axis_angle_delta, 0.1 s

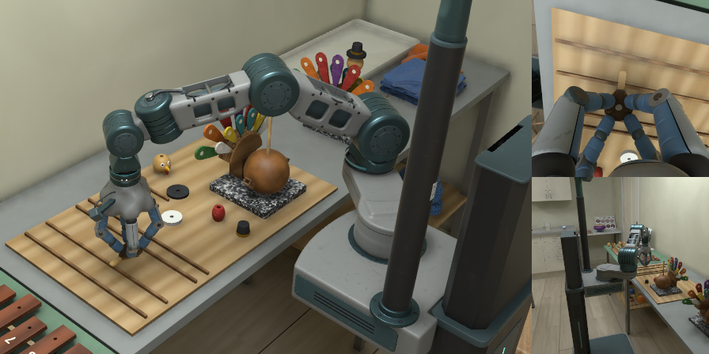R 468 322 82, 0 -1 -100, 84 -54 0, 27, tips 0 -24 156, 22 0 157, 0 21 156, -26 0 157. Base. Camera -515 1151 1114, 51 -66 -56, -76 -64 6

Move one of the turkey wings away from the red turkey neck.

position: 0.1 1.4 -3.3; rotation: 0.10 -0.05 -0.99 6.5; gripper: 1.2; thumb: 0.0 1.0 -0.4; index: -1.8 0.0 -0.9; middle: 0.0 -1.6 -0.8; ring: 1.8 0.0 -0.8
base: 0.0 0.0 0.0
